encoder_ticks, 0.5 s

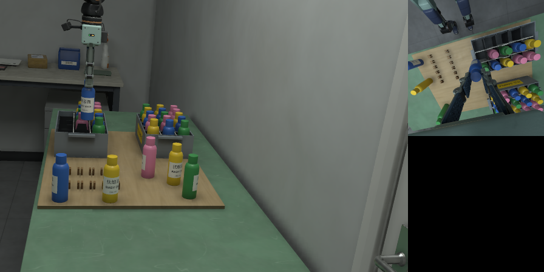R joints 16 14 38 106 -9 64 24, 443 122 288, 0 0 -100, -1 100 0, 28. Torso joints 406. Base. Camera 425 -1547 609, 24 93 -28, 97 -22 11
2233,2205,2478,3251,1942,2773,2323,28,406,0,0,2048

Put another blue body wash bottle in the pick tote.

2210,2219,2513,3284,1925,2735,2394,1,406,0,0,2048
